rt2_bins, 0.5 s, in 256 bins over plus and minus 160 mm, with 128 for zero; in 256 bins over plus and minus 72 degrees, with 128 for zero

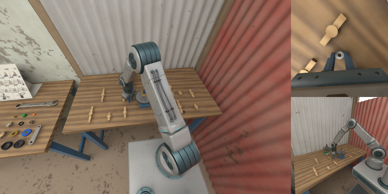R 530 208 14, 0 1 -100, 71 -70 0, 25. Base. Head -7 52. Camera -2 142 732, 61 -7 -79, -12 -99 0

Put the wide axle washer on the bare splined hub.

0 122 110 203 128 128 130 255 128 128 128 128 128
